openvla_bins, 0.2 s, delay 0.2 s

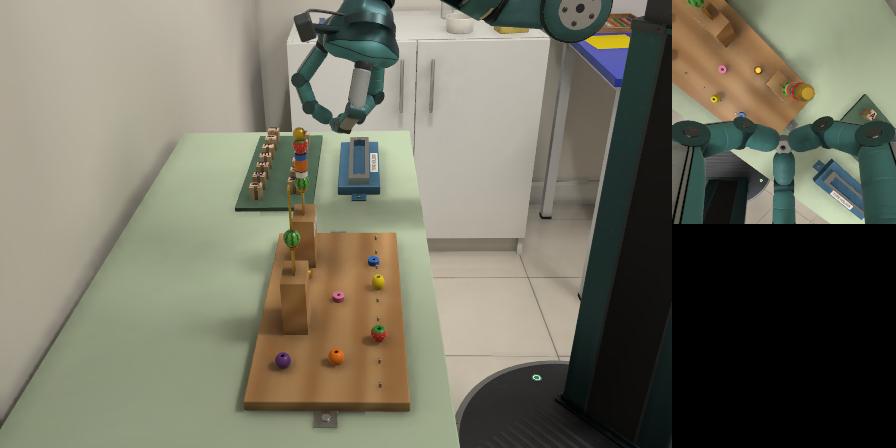R -3 -120 833, -28 86 43, -22 -49 85, 11, tips 0 -14 136, 11 7 136, -12 7 136. Base. Camera 504, -3 -87 -49

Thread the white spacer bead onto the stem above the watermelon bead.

117 135 94 125 151 128 0 128 128 128 128 128 128 128 128 128 128 128 128
